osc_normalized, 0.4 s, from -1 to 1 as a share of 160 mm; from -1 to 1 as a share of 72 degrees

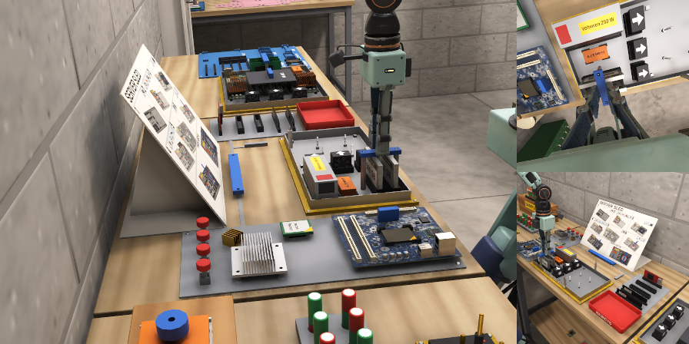R 322 -85 97, 0 0 -100, 0 -100 0, 17. Base. Camera 643 953 511, -7 -91 -40, -99 10 -6

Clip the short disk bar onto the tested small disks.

[0.000, 0.000, -0.048, 0.000, 0.000, 0.000, 0.86, 0.000, 0.000, 0.000]
